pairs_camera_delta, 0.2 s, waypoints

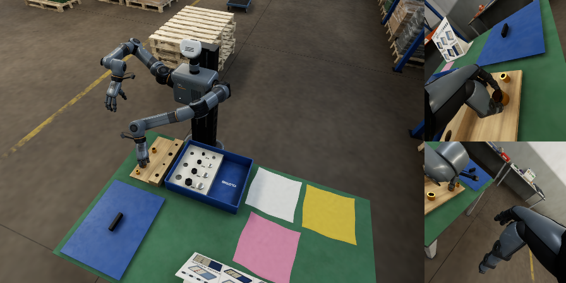R -570 -231 1401, -3 65 76, -38 69 -61, 96, tips 17 -13 122, 29 106 123, 6 107 125, -18 107 121. L -401 126 1331, -3 65 76, -30 -73 62, 15, tips 15 -23 123, 25 -65 125, 6 -44 68, -13 -40 60. Base. Camera 1985, 3 -65 -76

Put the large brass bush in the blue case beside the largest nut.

R: position x=+0 y=+0 z=+0 | L: position x=+0 y=+0 z=+0 grip=-15 thumb thumb_x=+3 thumb_y=-15 thumb_z=-3 index index_x=-1 index_y=+15 index_z=-5 middle middle_x=+0 middle_y=+0 middle_z=-3 ring ring_x=+0 ring_y=-1 ring_z=-3 | base forward=+0 left=+0 turn_left=+0.0
